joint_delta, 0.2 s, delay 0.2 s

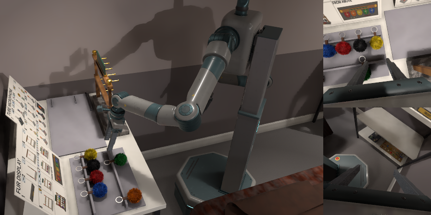R joints -32 10 -14 125 -150 69 -68, 260 -64 742, 24 54 -80, 96 -22 14, 128. L joints -12 65 4 101 53 -76 56, 457 657 880, 21 17 -96, 72 -69 4, 68. Torso joints 830. Base. Camera -236 1556 1828, 35 -76 -54, -90 -44 5

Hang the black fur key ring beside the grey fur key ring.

R500500500500501500500500 L768485394162594383229500 B500500500
